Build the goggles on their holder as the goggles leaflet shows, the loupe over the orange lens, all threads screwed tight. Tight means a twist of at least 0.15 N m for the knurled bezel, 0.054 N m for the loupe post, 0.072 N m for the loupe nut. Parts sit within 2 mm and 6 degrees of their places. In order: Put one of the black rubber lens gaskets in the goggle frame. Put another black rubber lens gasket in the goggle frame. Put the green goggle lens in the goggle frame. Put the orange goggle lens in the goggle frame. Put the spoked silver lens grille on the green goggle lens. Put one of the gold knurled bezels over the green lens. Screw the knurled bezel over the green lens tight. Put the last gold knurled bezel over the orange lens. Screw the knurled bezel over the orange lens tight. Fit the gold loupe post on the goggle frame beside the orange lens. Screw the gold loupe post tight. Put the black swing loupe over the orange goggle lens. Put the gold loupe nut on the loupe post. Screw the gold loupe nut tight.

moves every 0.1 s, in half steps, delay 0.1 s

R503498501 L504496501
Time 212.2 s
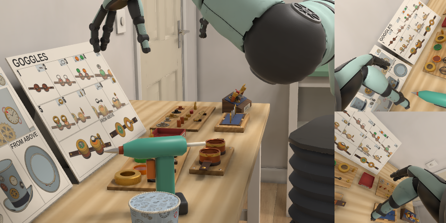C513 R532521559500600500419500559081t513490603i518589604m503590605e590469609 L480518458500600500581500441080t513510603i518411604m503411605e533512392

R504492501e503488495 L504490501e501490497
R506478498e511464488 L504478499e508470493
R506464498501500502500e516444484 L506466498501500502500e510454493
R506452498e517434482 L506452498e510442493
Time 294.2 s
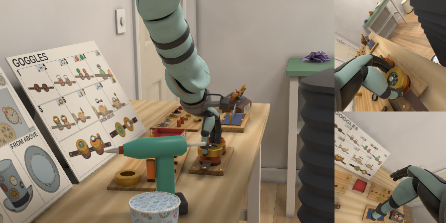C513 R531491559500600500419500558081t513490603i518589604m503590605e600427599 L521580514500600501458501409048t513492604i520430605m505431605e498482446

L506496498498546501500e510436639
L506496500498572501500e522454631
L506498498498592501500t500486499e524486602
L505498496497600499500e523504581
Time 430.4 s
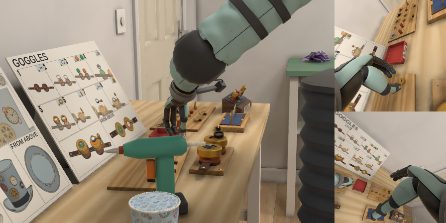C513 R532491559500600500419500558081t513490603i518589604m503590605e600427599 L503583549500600500552500414023t513479604i520443605m506443605e514523456

hold
hold
L505502503
L508506504500498500500
L505508503
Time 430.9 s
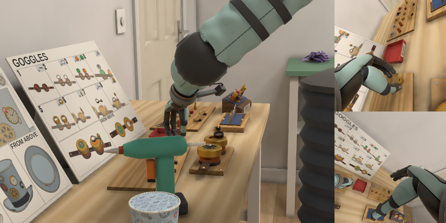C513 R532491559500600500419500558081t513490603i518589604m503590605e600427599 L504584549500600500552500414023t513479604i520443605m506443605e515524456

L503508501
L502508499
L502508499
L502508499
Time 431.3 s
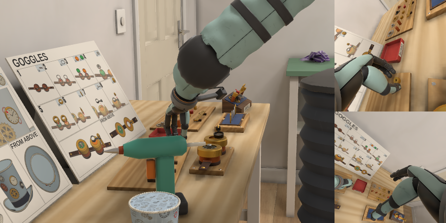C513 R532491559500600500419500558081t513490603i518589604m503590605e600427599 L504586550500600500552500415023t513479604i520443605m506443605e515525457

L502506499
hold
hold
Lt500498500i500503500m500503500
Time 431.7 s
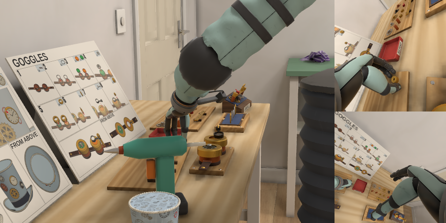C513 R532491559500600500419500558081t513490603i518589604m503590605e600427599 L504588550500600500552500415023t513479604i520443605m506443605e516526457

Lt500496500i500506500m500505500
Lt500495500m500505500
L502498499i500506500m500505500
Lt500496500i500506500m500505500
Lt500496500i500506500m500506500
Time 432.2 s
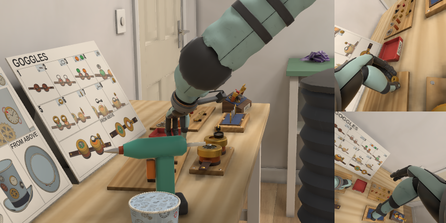C513 R532491559500600500419500558081t513490603i518589604m503590605e600427599 L504588550500600500552500415013t513475604i520449606m506449605e516526457

Lt500495500i499507499m500506500
Lt500498499i499504499m500501499
Lt500493498i499504498m499502498
Lt501491497m499503498
